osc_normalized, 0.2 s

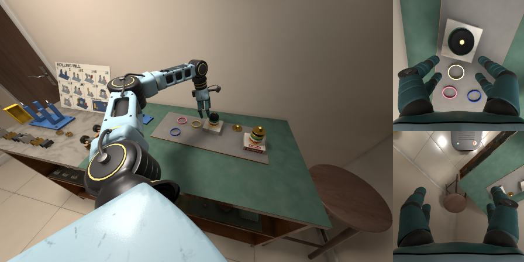R 395 -114 472, 0 0 -100, 0 100 0, 112, tips 19 -66 131, 19 66 131, -19 66 131, -19 -66 131. L 489 511 125, 15 -14 -98, -68 -73 0, 68, tips 18 42 131, 19 -42 131, -19 -42 131, -19 42 131. Base. Head 54 44. Camera 102 68 536, 43 58 -69, 80 -59 0

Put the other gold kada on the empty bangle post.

[0.000, 0.000, 0.000, 0.000, 0.000, 0.000, -1.00, 0.000, 0.000, 0.000, 0.000, 0.000, 0.000, 0.000, 0.000, 0.000, 0.000, 0.000, 0.000, -0.073, 0.083, -0.121, -0.107, -0.099, -0.141, -0.22, 0.000, 0.000, 0.000, 0.000, 0.000, 0.000, 0.000, 0.000, 0.000, 0.000, 0.000, 0.000, 0.000, 0.000, 0.000, 0.000, 0.000]
